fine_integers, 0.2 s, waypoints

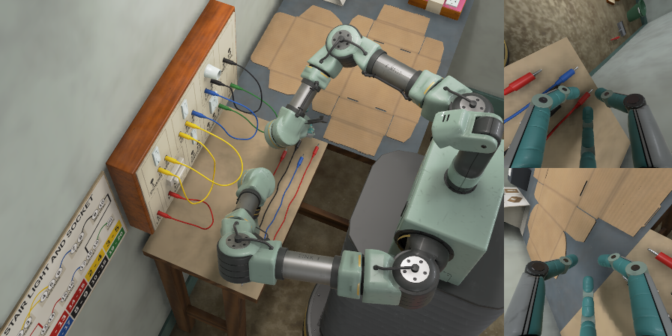R 466 -278 51, 0 -72 -69, -1 69 -72, 36, tips 0 -26 147, 22 13 147, -22 13 147. L 465 218 37, 0 68 -74, 0 74 68, 29, tips 0 21 147, 20 -11 147, -20 -12 147. Base. Camera 155 766 1660, 20 -45 -87, -91 -41 0
46577,-27776,5140,136,-28901,12312,3581,0,-2620,14698,2214,1318,14682,-2211,1320,14659,46486,21772,3677,-3,-29227,-11398,2867,0,2087,14682,2013,-1149,14713,-1978,-1167,14696,0,0,0

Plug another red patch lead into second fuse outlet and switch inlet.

46574,-27735,5144,140,-28893,12320,3589,0,-2628,14697,2219,1326,14678,-2201,1324,14663,47165,22222,2449,-133,-29842,-9771,1595,0,1487,14482,1213,-749,14413,-1277,-767,14396,4,5,2
